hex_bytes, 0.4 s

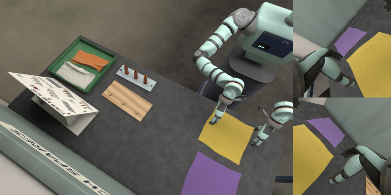R 391 886 302, 0 100 0, -52 0 -85, 75, tips 13 -4 104, 18 83 105, 3 83 105. L 577 886 193, -1 100 0, 49 0 87, 74, tips 13 4 104, 18 -83 105, 3 -83 105. Base. Camera 1028, 2 91 42, 100 -2 0

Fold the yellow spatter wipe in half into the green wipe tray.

7FF8018018008008001198008008008008008008008008008017FF80180080080013D8008008008008008008008008008038B57FB
